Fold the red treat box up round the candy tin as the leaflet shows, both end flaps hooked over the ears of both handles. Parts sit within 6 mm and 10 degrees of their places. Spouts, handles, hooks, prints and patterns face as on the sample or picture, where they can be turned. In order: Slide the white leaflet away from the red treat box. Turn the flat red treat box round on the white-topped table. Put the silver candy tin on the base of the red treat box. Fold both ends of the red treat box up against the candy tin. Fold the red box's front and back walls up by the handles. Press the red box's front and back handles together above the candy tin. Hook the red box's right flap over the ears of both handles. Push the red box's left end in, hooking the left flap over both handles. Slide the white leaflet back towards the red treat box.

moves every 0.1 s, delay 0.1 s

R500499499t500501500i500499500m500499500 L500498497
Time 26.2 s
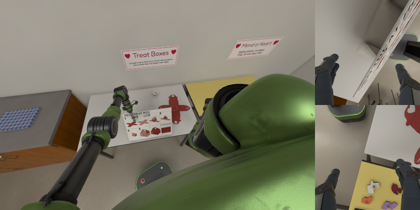C555 R614714346500600500449500586126t500425646i512574647m488574647e559650289 L447694357500600500551500414126t500575645i512426647m488426647e443608291

R492496497501496503500t500509500i500491500m500491500 L495499496500498500500
R481492495502490507500t500512500i500488500m500488500 L487501494500495499500
R465487492504482513500t500511500i500489500m500489500 L475503491499491498500
R450481490505474519500t500510499i500490499m500490499 L465504489499487497500
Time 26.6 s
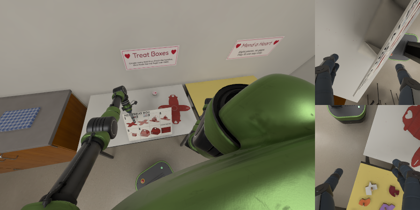C556 R610713346496600501444497583111t500435646i512563647m488563647e557651287 L445694356500600499553499415126t500575645i512426647m488426647e442608290

R440478488506469523500t500511500i500489500m500489500 L457504486498484497500
R436476487507465524500t500511500i500489500m500489500 L455505484498483496500
R436476487507464524500t500512500i500488500m500488500 L454505483498482496500
R436476488507462523500t500511500i500489500m500489500 L455505483499482496500
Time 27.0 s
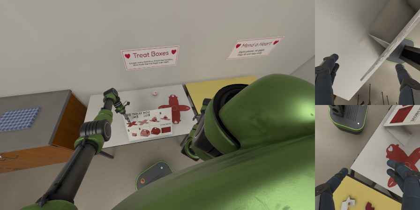C555 R592706343471596502423476559086t500448646i512551647m488551647e552653279 L432696353504600498567495426126t500575645i512426647m488426647e435611288

R437477489507462521500t500503500i500498500m500498500 L456505481499482496500
R436477489508461520500t500515498i500489499m500489499 L456505480498482496500
R437477489508461519500t500503500i500497500m500497500 L456503483499481498500
R437477488509460518500t500516498i500487499m500487499 L456500487499479500500
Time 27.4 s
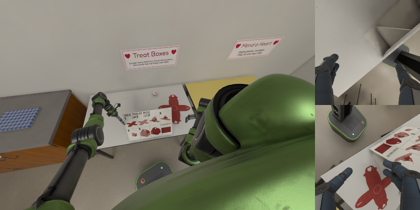C555 R571698340451587492414454521064t500460645i512541647m488541647e547654271 L418698348510600497580491441126t500575645i512426647m488426647e426615283

R438478488509460518500t500496500i500501500m500501500 L457495492499477503500
R438479486509460517500t500496500 L458490498500476505500
R439480484509460516500 L459486502500474507500
R439480482510460516500 L460483504500473508500
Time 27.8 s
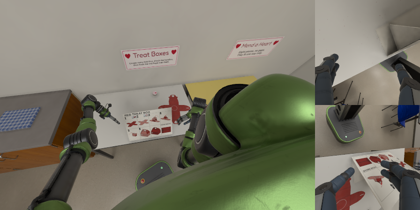C555 R550691336443578476425438478062t500460645i512539646m488539646e544654265 L404697346507600498593493463126t500575645i512426647m488426647e419618278

R440481479510460516500 L460480503500472508500
R440482477510460516500 L462479502500472507500
R440483475510460516500 L463478500500471506500
R439482474510460516500 L465478499500471505500
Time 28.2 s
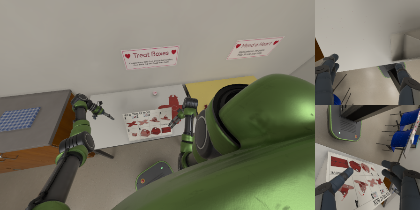C555 R531685329445572458454432443065t500458645i512540646m488540646e544654259 L391691348499600499600501493126t500575645i512426647m488426647e415619275

R439482474509460517500 L466476498500471503500
R439482474509461517500 L468475497501471502500
R439482474508461518500 L469474495501471501500
R439482474508461518500 L471474494501471500500
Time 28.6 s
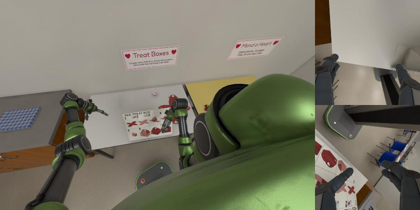C555 R512680321456569443497435424065t500458645i512540646m488540646e546654257 L380684348496600498597504526126t500575645i512426647m488426647e412621271

R438482474508461519500 L473473493502471499500
R438482474507461519500 L474473492502471498500
R443484475506465518500 L478474492502474498500
R451486479505470516500 L482477492502478498500
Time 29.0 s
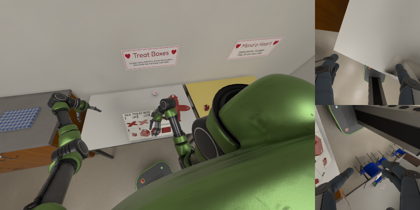C555 R492674312471567432543445428065t500458645i512540646m488540646e547654260 L371675346498600499583503555126t500575645i512426647m488426647e409623267

R466490485503479512500 L488484494502485498500
R480494492 L494491496501491499500
R492497496
hold
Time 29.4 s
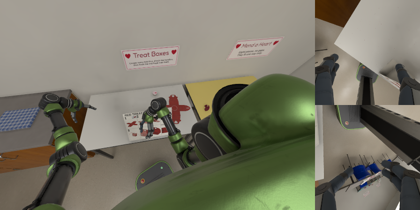C555 R482671308479567428564454439065t500458645i512540646m488540646e546654265 L367670344500600500573500569126t500575645i512426647m488426647e408625264

hold
hold
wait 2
L501498498
hold
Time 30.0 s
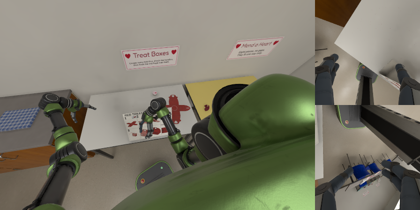C555 R481671307478566428565455439065t500458645i512540646m488540646e545654265 L367670344500600500572500569126t500575645i512426647m488426647e408625264

hold
hold
hold
B502499496
B508495487
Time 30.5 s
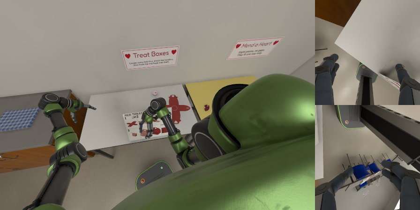C555 R481671307478566428565455439065t500458645i512540646m488540646e545654265 L367670344500600500572500569126t500575645i512426647m488426647e408625264

B516489474
L502500503 B524483461
B531478449
B537473439
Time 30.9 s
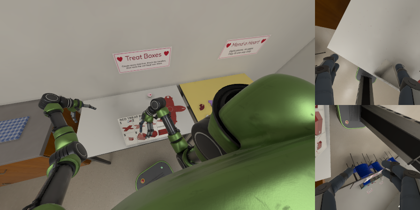C555 R481671309478567429565455438065t500458645i512540646m488540646e545654267 L367670346500600501572500569126t500575645i512426647m488426647e407625263

B542469431
B544467425
B545466422
B545465421
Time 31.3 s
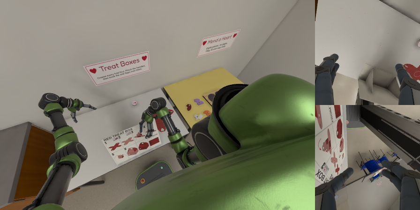C555 R482671307478566428565454439065t500458645i512540646m488540646e545654263 L368670344500600500572500569126t500575645i512426647m488426647e407625258

B545466423
B543468427
B539471434
B534475443
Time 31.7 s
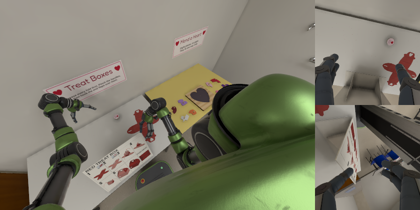C556 R481671307478566428565455439065t500458645i512540646m488540646e544654263 L367670344500600500572500569126t500575645i512426647m488426647e407625258

B528480454
B521486465
B512491478
hold
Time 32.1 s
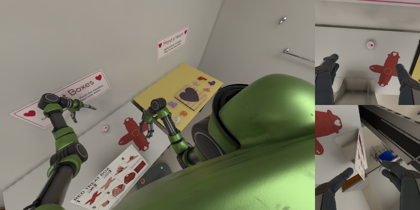C556 R481671306478566428565455439065t500458645i512540646m488540646e545654263 L367670343499600499572501569126t500575645i512426647m488426647e408625262

hold
hold
hold
hold
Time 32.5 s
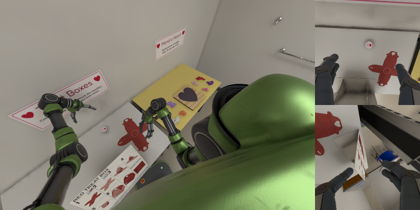C555 R481671307478566428565455438065t500458645i512540646m488540646e546654266 L367670344500600500572500569126t500575645i512426647m488426647e408625265

hold
hold
hold
hold
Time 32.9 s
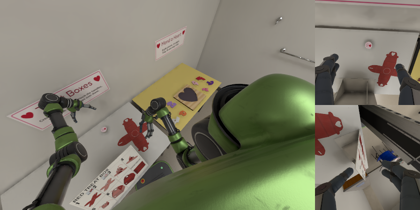C556 R481671307478566428565455439065t500458645i512540646m488540646e545654265 L367670344500600500572500569126t500575645i512426647m488426647e408625263

hold
hold
hold
hold
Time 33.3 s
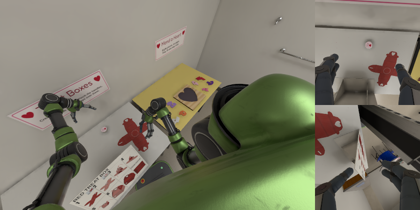C555 R481671308478566428565455439065t500458645i512540646m488540646e545654266 L367670344500600500572500569126t500575645i512426647m488426647e408625264

R500501499 Lt500499500i500501500m500501500
R498508497 Lt500491500i500509500m500509500
R494516494 Lt500488500i500512500m500512500
R489528490499500499500 Lt500489500i500511500m500511500
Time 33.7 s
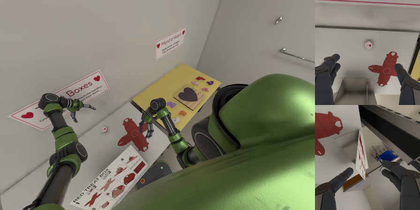C555 R481672307478566428565455439065t500458645i512540646m488540646e545654265 L367670344500600500572500569122t500570646i512432647m488432647e408625264

R485537488 Lt500489500i500511500m500511500
R483544487498500498500 Lt500489500i500510500m500510500
R482546486 Lt500493501i500505501m500505501
R482546484499500498500 Lt500499500i500501500m500501500
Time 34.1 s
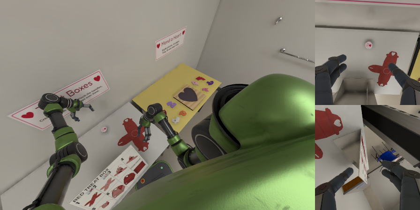C555 R477682304479565427564453439065t500458645i512540646m488540646e547654264 L367670344500600500572500569097t500558646i512444647m488444647e408625264

R483544481 Lt500495500i500504500m500504500
R485541476499501499500 Lt500482499i500514500m500514500
R487539471 Lt500499500i500500499m500500499
R489537467 Lt500488499i500510500m500510500
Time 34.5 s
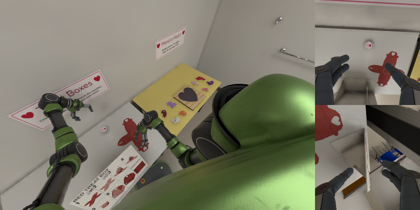C555 R470698298481564426563450440065t500458645i512540646m488540646e548654263 L367670344500600500572500569076t500545646i512452647m488452647e408625264

R490535463 Lt500508499i500495499m500495499
R491534462
R491532462 Lt500509500
R492528466 Li500497500m500497500
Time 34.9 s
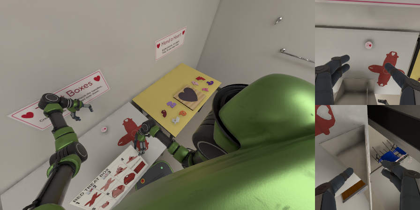C555 R466710286481564426563450440065t500458645i512540646m488540646e552654260 L367670344500600500572500569084t500550645i512450647m488450647e408625264

R494523473
R497515482
hold
hold
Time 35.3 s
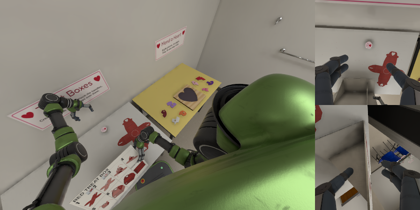C555 R464717278481564426563450440065t500458645i512540646m488540646e555653259 L367670344500600500572500569088t500553646i512448647m488448647e408625264

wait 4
R501499499
hold
hold
R501499499t500505500i500495500m500495500
hold
Rt500505500i500495500m500495500
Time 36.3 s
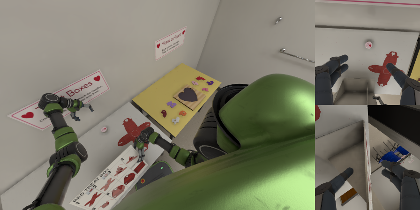C555 R464717278480564426563450440064t500459645i512540646m488540646e555653259 L367670344500600500572500569088t500553646i512448647m488448647e408625264

Rt500505500i500495500m500495500
Rt500505500i500495500m500495500
Rt500505500i500495500m500495500
Rt500505500i500495500m500495500
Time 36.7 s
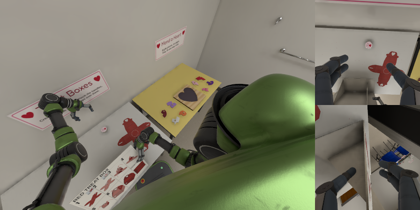C555 R464717277480564426563450440052t500465645i512534646m488534646e555653259 L367670344500600500572500569088t500553646i512448647m488448647e408625264

Rt500505500i500495500m500495500
Rt500505500i500495500m500495500
Rt500505500i500495500m500495500
Rt500505500i500495500m500495500
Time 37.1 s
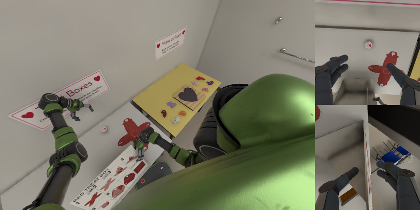C555 R464717277480564426563450440039t500471645i512528647m488528647e555653259 L367670344500600500572500569088t500553646i512448647m488448647e408625264

Rt500504500i500495500m500495500
Rt500504500i500495500m500495500
Rt500504500i500495500m500495500
Rt500504500i500495500m500495500
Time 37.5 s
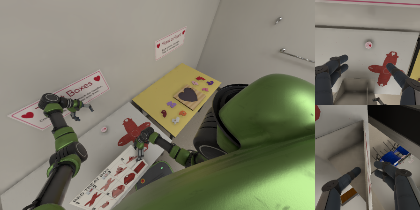C555 R464717277480564426563450440030t500476645i512523646m488523646e555653259 L367670344500600500572500569088t500553646i512448647m488448647e408625264

Rt500504500i500495500m500495500
Rt500504500i500495500m500495500
Rt500504500i500495500m500495500
Rt500504500i500495500m500495500
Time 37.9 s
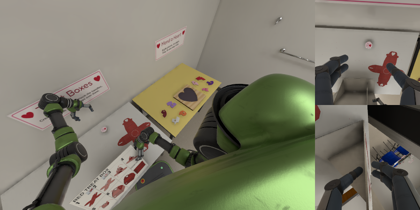C555 R464717277480564426563450440018t500481645i512517647m488517647e555653259 L367670344500600500572500569088t500553646i512448647m488448647e408625264

Rt500504500i500495500m500495500
Rt500504500i500495500m500495500
Rt500504500i500495500m500495500
Rt500504500i500495500m500495500
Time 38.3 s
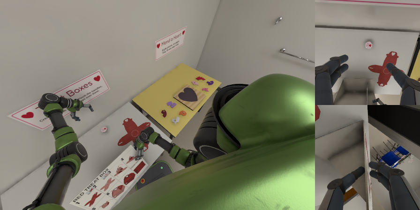C555 R464717277480564426563450440008t500486645i512511647m488511647e555653259 L367670344500600500572500569088t500553646i512448647m488448647e408625264

Rt500504500i500495500m500495500
Rt500504500i500496500m500496500
Rt500502499i500498499m500498499
Rt500505497i500496497m500496497
Rt500509495i500493496m500493496
Rt500510495i500492496m500492496
Rt500509496i500493497m500493497
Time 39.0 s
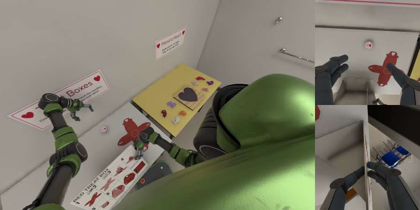C555 R464717277480564426563450440000t500490645i512506646m488506646e555653259 L367670344500600500572500569088t500553646i512448647m488448647e408625264

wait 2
R497499496
R494499492
R488499486
R484499481
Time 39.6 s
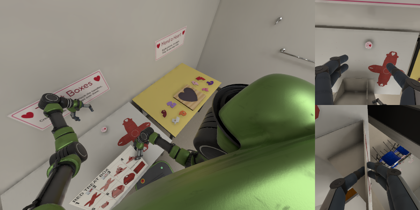C555 R464717277480564426563450440000t500491644i512506646m488506646e555653259 L367670344500600500572500569088t500553646i512448647m488448647e408625264

R478499476
R474499471
R469499466
R466499463
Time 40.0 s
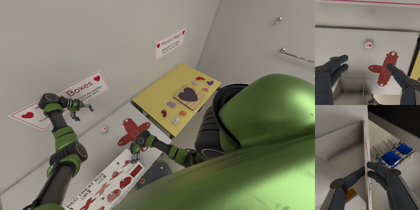C555 R458717271480564426563450440000t500491644i512506646m488506646e554654262 L367670344500600500572500569088t500553646i512448647m488448647e408625264

R464499461
R464500460
R464499460
R464499460
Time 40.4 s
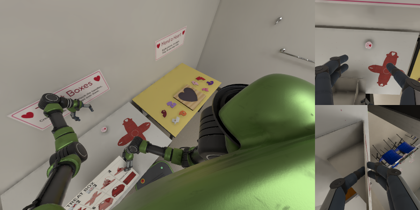C555 R446717258481565426563450440000t500491644i512506646m488506646e549654265 L367670344500600500572500569088t500553646i512448647m488448647e408625264

R464499460
R464499460
R464499460
R464499460
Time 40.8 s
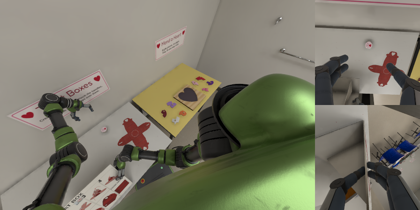C555 R435717247481564426563450440000t500491644i512506646m488506646e540654267 L367670344500600500572500569088t500553646i512448647m488448647e408625264

R464499460
R464499460
R464499461
R465499461
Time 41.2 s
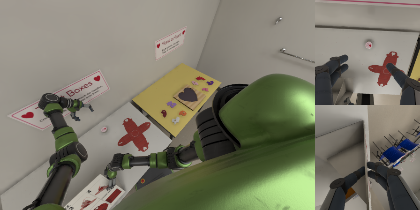C555 R422717233480564426563450440000t500491644i512506646m488506646e528653266 L367670344500600500572500569088t500553646i512448647m488448647e408625264

R466499463
R469498465
R473498469
R477498474
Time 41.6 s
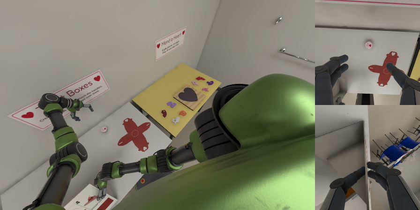C555 R410717221480564426563450440000t500491644i512506646m488506646e515649262 L367670344500600500572500569088t500553646i512448647m488448647e408625264

R483499479
R487499485
R493499491
hold
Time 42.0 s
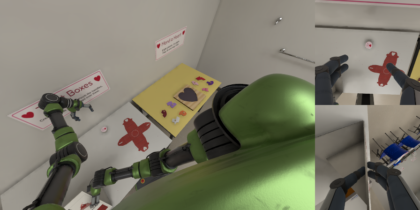C555 R404717213480564426563450440000t500491644i512506646m488506646e507646259 L367670344500600500572500569088t500553646i512448647m488448647e408625264

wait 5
R502499500
hold
hold
Rt500508497
Rt500498502i500503502m500504502
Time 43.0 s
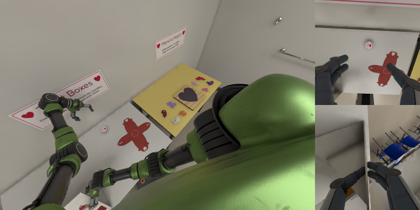C555 R403717213480564426563450440000t500491644i512506646m488506646e506645259 L367670344500600500572500569088t500553646i512448647m488448647e408625264

Rt500479507i500521506m500520506
Rt500452505i500543506m500543506
Rt500447501i500555500m500562498
Rt500456495i500542497m500549495
Rt500475494i500526495m500530493
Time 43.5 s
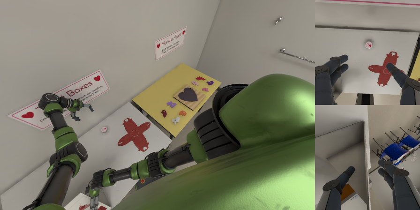C555 R403717213480564426563450440075t500451652i512543653m488544653e506645259 L367670344500600500572500569088t500553646i512448647m488448647e408625264

Rt500487496i500516495m500512496
Ri500510497
R503498502m500502500
R507494512
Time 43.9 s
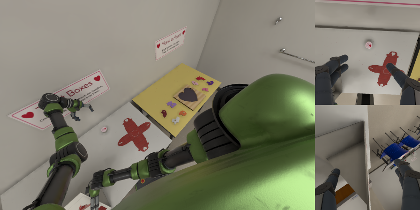C555 R403717213480564426563450440126t500425646i512571647m488573646e506645259 L367670344500600500572500569088t500553646i512448647m488448647e408625264

R514489526
R521482545502499500500
R527476560505499501500
R530472570509499501500
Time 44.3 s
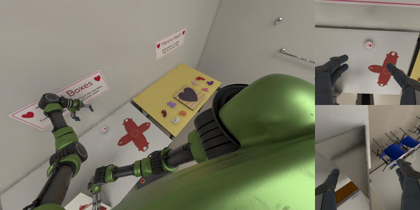C555 R406714220480565426563451440126t500425645i512574647m488574647e511648262 L367670344500600500572500569088t500553646i512448647m488448647e408625265

R530470573513499502500
R529470574516499501500
R527469574518499501500
R527470575519499500500
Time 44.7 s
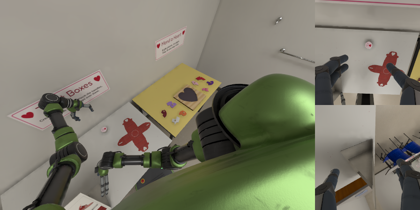C555 R414707239480571433564458436126t500425645i512574647m488574647e524652267 L367670344500600500572500569088t500553646i512448647m488448647e408625264

R527470576519500499500
R527470576519501497500
R527469576519502496500
R527470575519503495500
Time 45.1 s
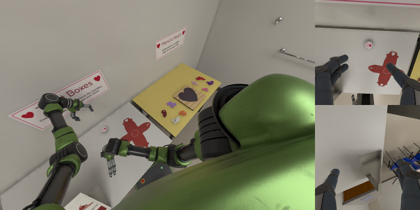C555 R423696267480585451564473428126t500425645i512574647m488574647e531653269 L367670344500600500572500569088t500553646i512448647m488448647e408625264

R527470575519504495500
R526470576518505494500
R526470576518505493500
R526470576517506492500
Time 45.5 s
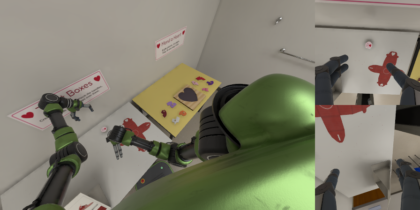C555 R432687292483594469560485421126t500425645i512574647m488574647e532653270 L367670344500600500572500569088t500553646i512448647m488448647e408625264

R526470576516507491500
R526470576515508490500
R525471575514508490500
R522474566512508491500
